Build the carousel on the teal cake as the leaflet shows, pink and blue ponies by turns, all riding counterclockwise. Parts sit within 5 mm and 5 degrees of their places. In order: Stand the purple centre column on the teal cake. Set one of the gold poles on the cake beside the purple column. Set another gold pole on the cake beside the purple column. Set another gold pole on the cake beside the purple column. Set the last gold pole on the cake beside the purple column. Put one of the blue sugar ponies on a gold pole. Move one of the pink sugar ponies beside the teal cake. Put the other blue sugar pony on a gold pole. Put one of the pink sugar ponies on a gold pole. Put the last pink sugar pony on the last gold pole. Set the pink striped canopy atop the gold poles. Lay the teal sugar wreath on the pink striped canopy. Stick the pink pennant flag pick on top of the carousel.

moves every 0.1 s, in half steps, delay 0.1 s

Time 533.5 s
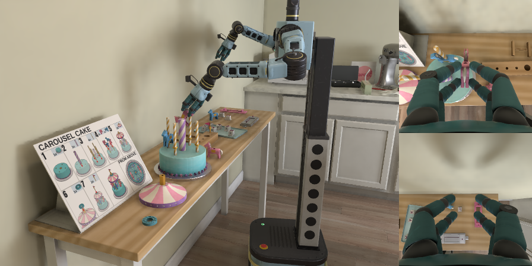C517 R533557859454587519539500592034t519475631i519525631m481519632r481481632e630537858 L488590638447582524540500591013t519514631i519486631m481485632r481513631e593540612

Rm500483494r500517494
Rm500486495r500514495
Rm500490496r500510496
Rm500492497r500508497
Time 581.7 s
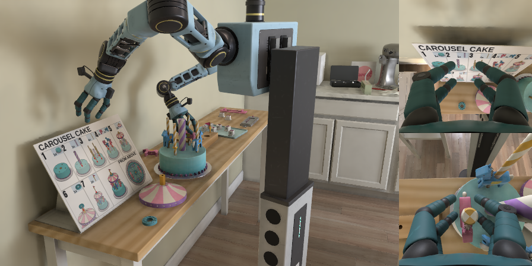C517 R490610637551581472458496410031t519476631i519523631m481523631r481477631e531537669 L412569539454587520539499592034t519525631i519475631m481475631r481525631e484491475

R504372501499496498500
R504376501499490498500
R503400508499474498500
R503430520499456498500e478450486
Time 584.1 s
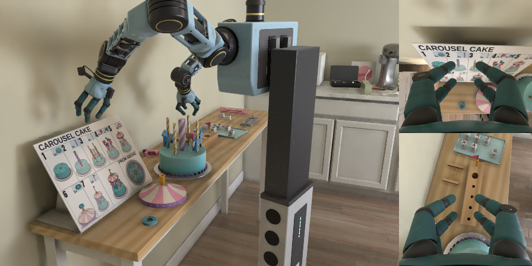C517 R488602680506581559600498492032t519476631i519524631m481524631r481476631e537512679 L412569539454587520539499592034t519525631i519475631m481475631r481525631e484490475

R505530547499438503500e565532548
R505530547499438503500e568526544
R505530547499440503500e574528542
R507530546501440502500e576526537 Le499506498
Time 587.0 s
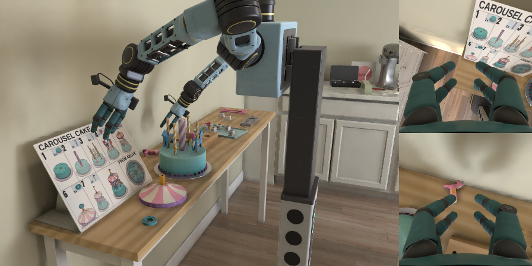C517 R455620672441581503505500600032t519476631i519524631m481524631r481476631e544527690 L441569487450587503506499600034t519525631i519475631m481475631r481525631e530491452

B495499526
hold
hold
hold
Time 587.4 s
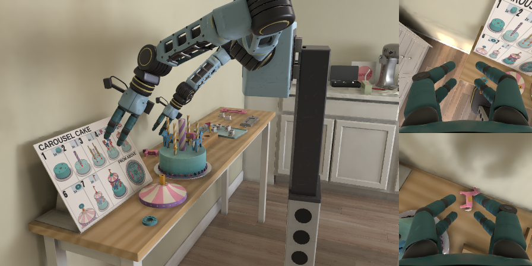C517 R452620667441581501501500600032t519476631i519524631m481524631r481476631e539527689 L446569482450587501501499600034t519525631i519475631m481475631r481525631e537491450

hold
hold
hold
R499500498
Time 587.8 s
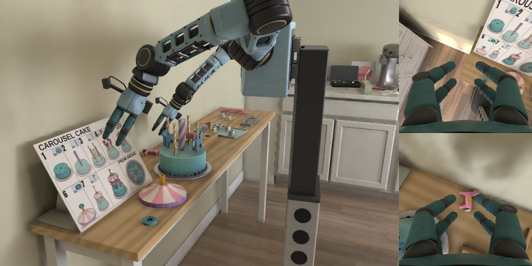C517 R452620667441581501501500600032t519476631i519524631m481524631r481476631e540527689 L446569482450587501501500600034t519525631i519475631m481475631r481525631e537491450

R483508500501498502500e491518492
R461520498503494503500e486544484
R449536500503494503500e483568474
R451552504e484584465
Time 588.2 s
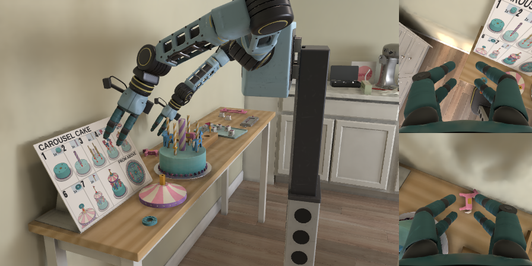C517 R446623667441580500498499600032t519476631i519524631m481524631r481476631e538533686 L446569482450587501501500600034t519525631i519475631m481475631r481525631e537491450

R465564510498502501500e493590462
R484566516497504499500e502584463
R499554515497506499500e507564472
R506534511
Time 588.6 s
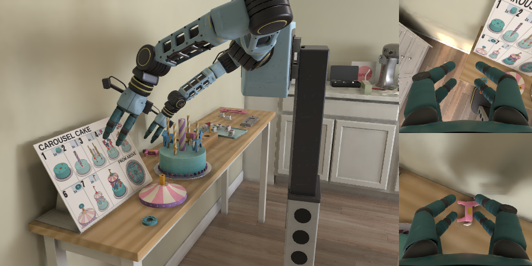C517 R441633669442581500500500600032t519476631i519524631m481524631r481476631e537546680 L446569482450587501501500600034t519525631i519475631m481475631r481525631e537491450

hold
hold
hold
hold
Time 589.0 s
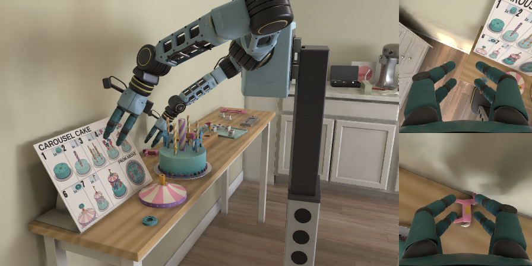C517 R442635669441581500501500600032t519476631i519524631m481524631r481476631e537549680 L446569482450587501501500600034t519525631i519475631m481475631r481525631e537491450

R503498501
R499504503
R491522505
R487538505
R489546504
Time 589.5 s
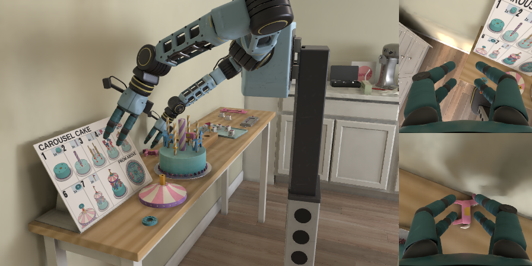C517 R440639670441581500501500600032t519476631i519524631m481524631r481476631e535550677 L446569482450587501501500600034t519525631i519475631m481475631r481525631e537491450

R494542502
R499532503
R503522501
hold
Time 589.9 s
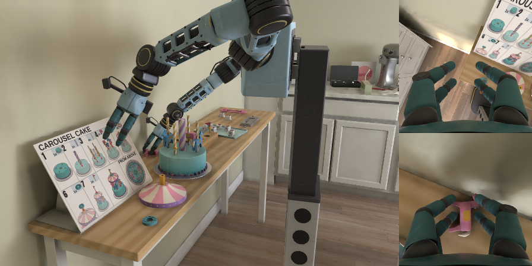C517 R439645670441581500500500600032t519476631i519524631m481524631r481476631e532553673 L446569482450587501501500600034t519525631i519475631m481475631r481525631e537491450

hold
hold
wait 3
R501498497
hold
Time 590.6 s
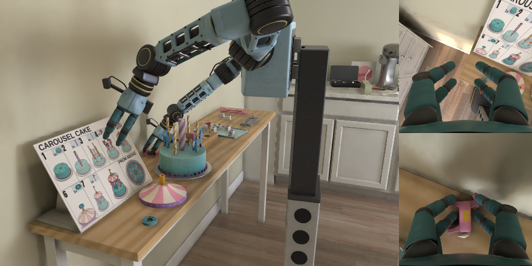C517 R439646670441581500501500600032t519476631i519524631m481524631r481476631e532554672 L446569482450587501501500600034t519525631i519475631m481475631r481525631e537491450

hold
hold
Rm500496500r500503500
Rm500498501r500502501
Rm500498501r500502501
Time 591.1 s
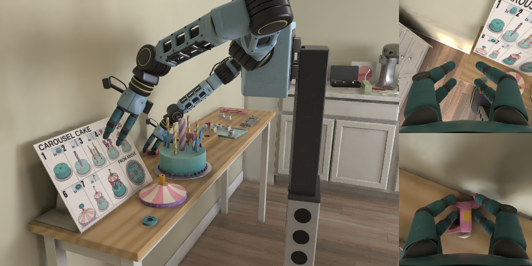C517 R439646670441581500501500600032t519476631i519524631m481522631r481478631e532554672 L446569482450587501501500600034t519525631i519475631m481475631r481525631e537491450

Rm500498501r500502501
Rm500497501r500502501
Rm500497500r500503501
Rm500496500r500503500
Rm500495499r500504500
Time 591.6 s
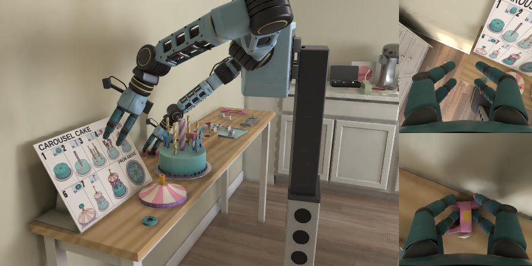C517 R439646670441581500501500600032t519476631i519524631m481519632r481481632e532554672 L446569482450587501501500600034t519525631i519475631m481475631r481525631e537491450

Rr500504499
Rm500495499r500504499
Rr500504499
Rm500496500
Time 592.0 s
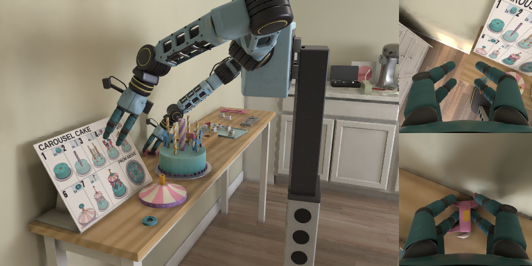C517 R439646670441581500501500600032t519476631i519524631m481514632r481484632e532554672 L446569482450587501501500600034t519525631i519475631m481475631r481525631e537491450

Rm500496500r500503500
Rm500496499
R506494500m500494498
R510488499m500494498r500504500
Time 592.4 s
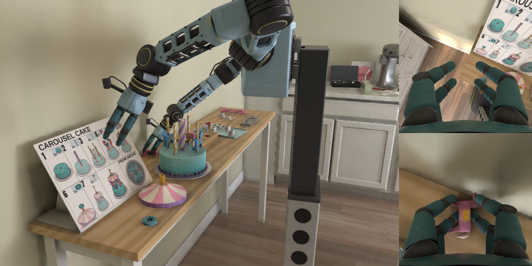C517 R439645670441581500501500600032t519476631i519524631m481513632r481484632e532553672 L446569482450587501501500600034t519525631i519475631m481475631r481525631e537491450

R522484497m500494498r500505499
R533480493m500494498r500506498
R545478491
R547478488
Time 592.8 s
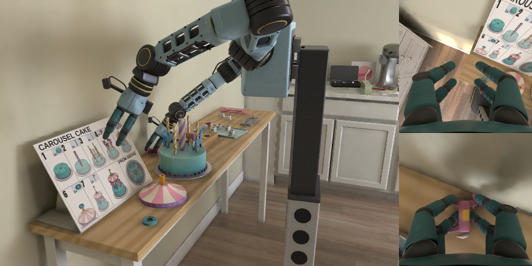C517 R444643669441581501501500600032t519476631i519524631m481512632r481485632e537552677 L446569482450587501501499600034t519525631i519475631m481475631r481525631e537491450

R533484493
R518492496
hold
hold
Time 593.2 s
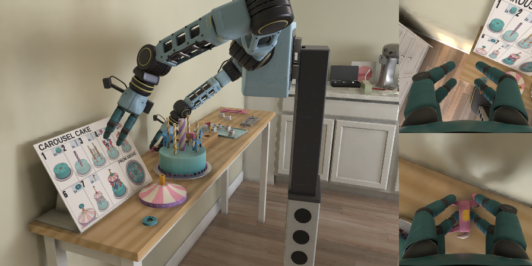C517 R448641668441581501501500600032t519476631i519524631m481512632r481485632e541552680 L446569482450587501501500600034t519525631i519475631m481475631r481525631e537491450

hold
R520484508500502500500
R539470516500506500500
R561456524500508500500
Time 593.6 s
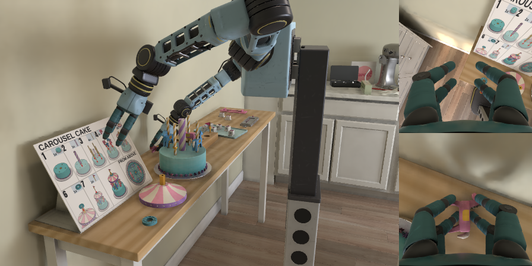C517 R451638670441581502503500600032t519476631i519524631m481512632r481485632e544550682 L446569482450587501501499600034t519525631i519475631m481475631r481525631e537491450

R572452524498510501500
R580456523498512501500
R587464521500514500500
R592474515500514500500
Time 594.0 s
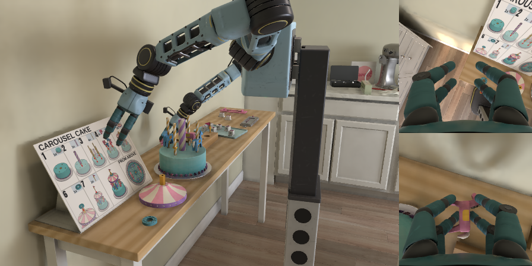C517 R465630674441581506510500599032t519476631i519524631m481512632r481485632e557545689 L446569482450587501501499600034t519525631i519475631m481475631r481525631e537491450

R596484509500514500500
R586492504500512500500
R573498503500510500500
R563502498498508501500e545494502
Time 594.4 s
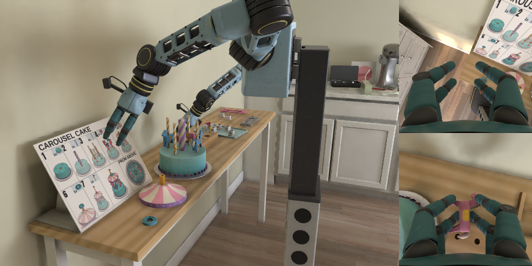C517 R479629675442581510517500599032t519476631i519524631m481512632r481485632e568540692 L446569482450587501501500600034t519525631i519475631m481475631r481525631e537491450

R556504496497506499500e560516490
R554504496499506498500e579536477
R555502500500506500500e590548465
R556500504501508502500e595550455
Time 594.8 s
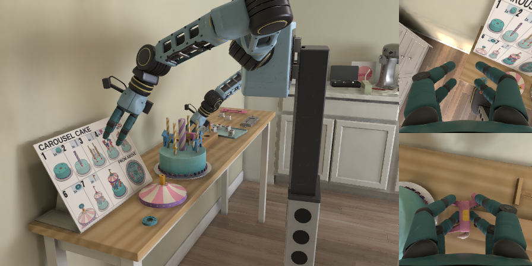C517 R488629674442581511520501598032t519476631i519524631m481512632r481485632e580545689 L446569482450587501501499600034t519525631i519475631m481475631r481525631e537491450

R567502505501510502500e607556436
R582502506503512501500e621560410
R597504507502514499500e630558386
R604506509504516499500e625546372
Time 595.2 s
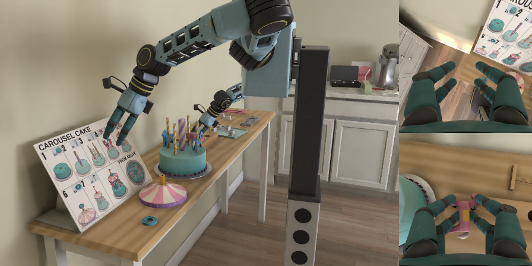C517 R502630675443581514526502596032t519476631i519524631m481512632r481485632e600553677 L446569482450587501501500600034t519525631i519475631m481475631r481525631e537491450

R599514506504514499500e603534374
R587524502502512499500e578522387
R569536498502508499500e550518407
R553546495e530518428
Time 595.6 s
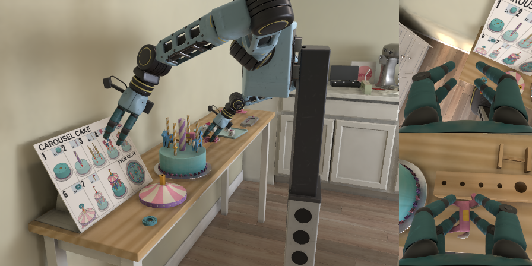C517 R515633676444581518532500595032t519476631i519524631m481512632r481485632e615558658 L446569482450587501501499600034t519525631i519475631m481475631r481525631e537491450

R540552495e515518446
R530552494500502500500e507518459
R521544495e500516470
R512532498e498516475
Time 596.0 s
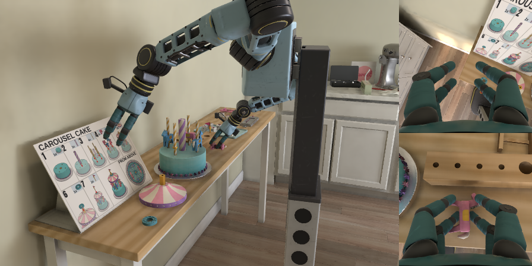C517 R521642675445581519533500594032t519476631i519524631m481512632r481485632e617561650 L446569482450587501501500600034t519525631i519475631m481475631r481525631e537491450

R506522500e495514480
R503518501e494514483
R500514500
hold
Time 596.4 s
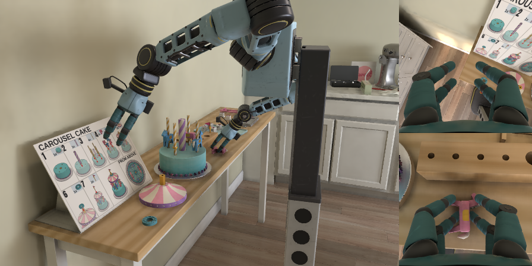C517 R522645675445581519533500594032t519476631i519524631m481512632r481485632e616563647 L446569482450587501501500600034t519525631i519475631m481475631r481525631e537491450

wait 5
R501500502
hold
hold
R500500500
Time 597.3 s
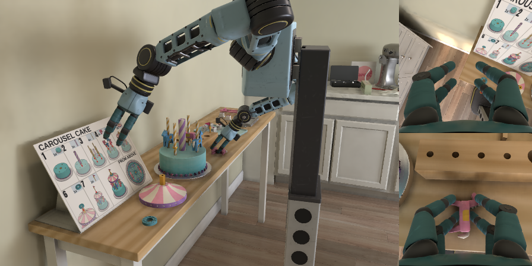C517 R521646675445581519533500594032t519476631i519524631m481512632r481485632e616563647 L446569482450587501501500600034t519525631i519475631m481475631r481525631e537491450

Rm500498499r500502499
Rm500501500r500499500
Rt500497500i500503500m500503500r500497500
Rt500495500i500505500m500504500r500496500
Rm500513499r500487499
Rt500501500i500501500m500514499r500490499
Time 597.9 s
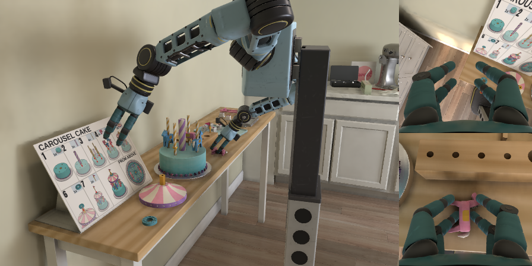C517 R521646675445581519533500594040t519472631i519528631m481517632r481480632e616563647 L446569482450587501501500600034t519525631i519475631m481475631r481525631e537491450

Rt500502500i500499500m500510499r500493499
hold
Rm500501500
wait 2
R501484502e505498490
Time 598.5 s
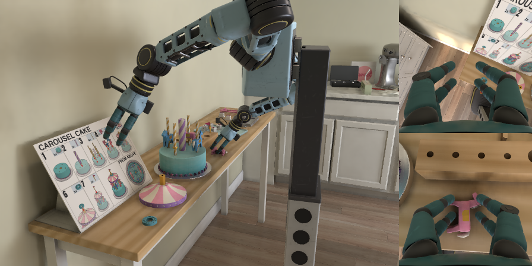C517 R521646675445581519533500594037t519474631i519527631m481527631r481473631e616563647 L446569482450587501501500600034t519525631i519475631m481475631r481525631e537491450

R501468502e510496480
R500458500e514496472
R502458499e511498471
R502472499e507500478
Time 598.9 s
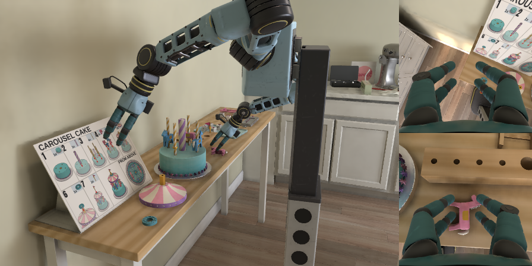C517 R521640675445581519533500594037t519474631i519527631m481527631r481473631e618563643 L446569482450587501501500600034t519525631i519475631m481475631r481525631e537491450

hold
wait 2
R501500502
hold
Rm500491502r500483500
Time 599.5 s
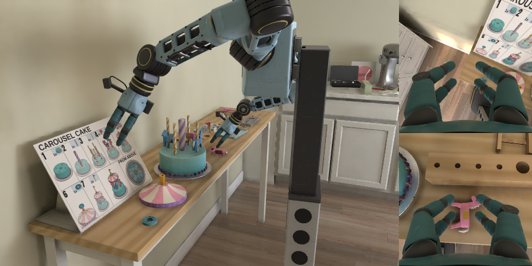C517 R521638675445581519533500594037t519474631i519527631m481527631r481473631e618563642 L446569482450587501501500600034t519525631i519475631m481475631r481525631e537491450

Rm500482495r500482500
Rm500482495r500483500
Rm500483494
Rm500484493
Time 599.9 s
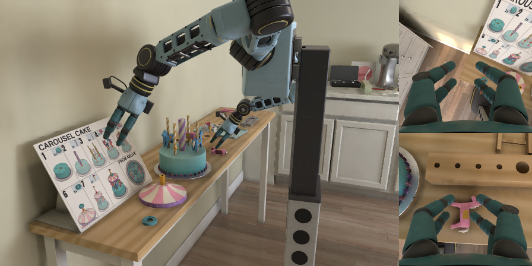C517 R521638675445581519533500594037t519474631i519527631m481509627r481456631e618563642 L446569482450587501501499600034t519525631i519475631m481475631r481525631e537491450

Rm500486493
Rm500489494
hold
hold
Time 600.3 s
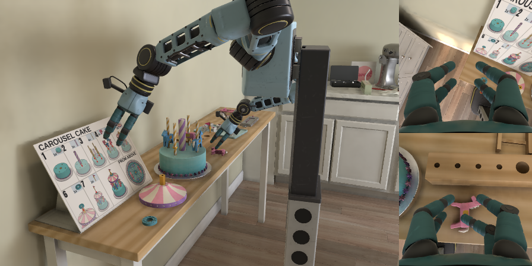C517 R521638675445581519533500594037t519474631i519527631m481495621r481454631e618563642 L446569482450587501501499600034t519525631i519475631m481475631r481525631e537491450

hold
R501502508492494501500
R501504515484488501500
R501506523475482502500
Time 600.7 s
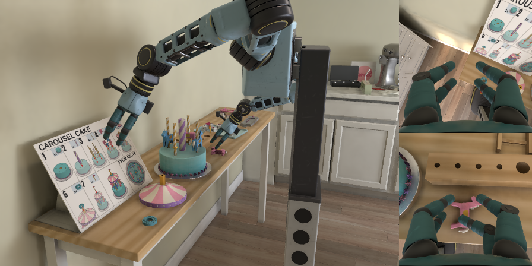C517 R521638675444581517532502595037t519474631i519527631m481494620r481454631e618561647 L446569481450587501501499600034t519525631i519475631m481475631r481525631e537491450

R502508525469478502500
R503508527465478502500e455414653
R503510527466478501500
R501524527475486500500
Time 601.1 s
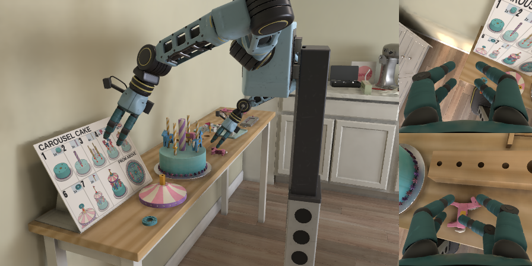C517 R522640679443582491518523596037t519474631i519527631m481494620r481454631e612548671 L446569482450587501501500600034t519525631i519475631m481475631r481525631e537491450

R501538521485492501500
R499542511
R503536501498498501500
R501526497
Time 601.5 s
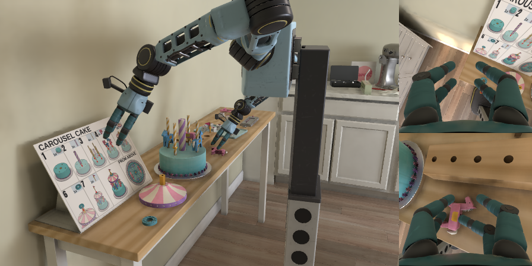C517 R521646682443581484514529595037t519474631i519527631m481494620r481454631e607551674 L446569482450587501501500600034t519525631i519475631m481475631r481525631e537491450

R500518494
R497510492
R497504491
R499500492
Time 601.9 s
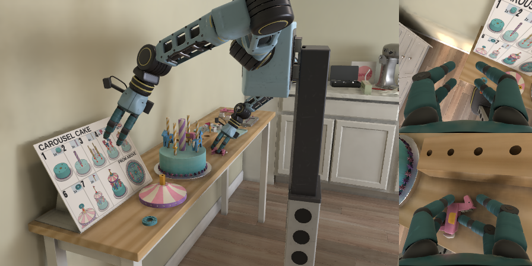C517 R521649680443581484514529595037t519474631i519527631m481494620r481454631e606553673 L446569482450587501501500600034t519525631i519475631m481475631r481525631e537491450

hold
hold
hold
hold
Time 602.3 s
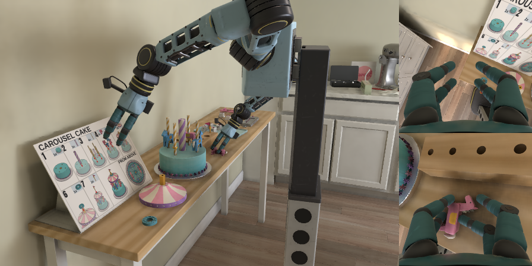C517 R521649680443581484514529595037t519474631i519527631m481494620r481454631e606552673 L446569482450587501501500600034t519525631i519475631m481475631r481525631e537491450

Rr500504500
hold
Rr500504500
Rr500504500
Rr500504500
Rr500504500
Rr500504500
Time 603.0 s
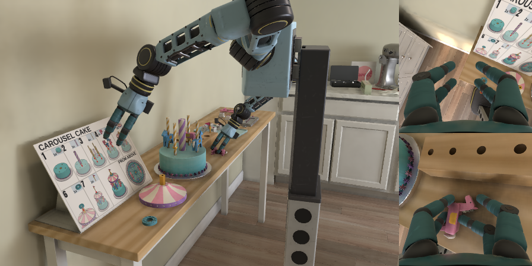C517 R521649680443581484514529595037t519474631i519527631m481494620r481460631e606552673 L446569482450587501501500600034t519525631i519475631m481475631r481525631e537491450

Rr500504500
Rr500504500
Rm500499500
Rm500498500
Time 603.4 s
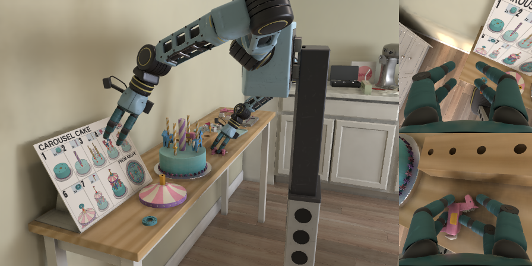C517 R521649680443581484514529595037t519474631i519527631m481495620r481462631e606552673 L446569482450587501501500600034t519525631i519475631m481475631r481525631e537491450

hold
Rm500498499
Rm500498498r500504500
hold
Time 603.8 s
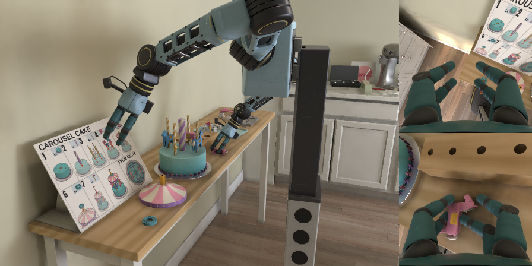C517 R521649680443581484514529595037t519474631i519527631m481494621r481462631e606552673 L446569482450587501501500600034t519525631i519475631m481475631r481525631e537491450

Rm500499499
Rm500499499
hold
hold
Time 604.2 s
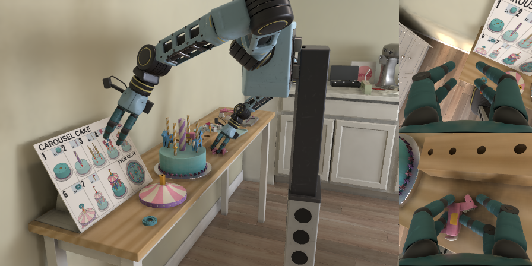C517 R521649680443581484514529595037t519474631i519527631m481494621r481464631e606552673 L446569482450587501501500600034t519525631i519475631m481475631r481525631e537491450

hold
hold
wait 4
R500496500
R500494500
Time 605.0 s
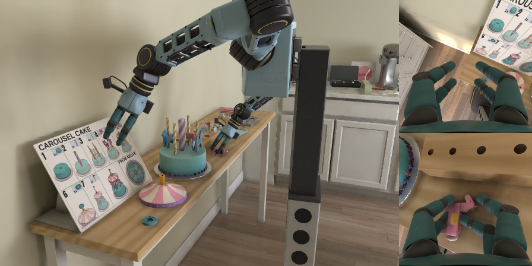C517 R521649680443581484514529595037t519474631i519527631m481495621r481464631e606552673 L446569482450587501501500600034t519525631i519475631m481475631r481525631e537491450

R502490499e499490509
R502488499e501486510
R500484500e501484510
R500484500e503486508
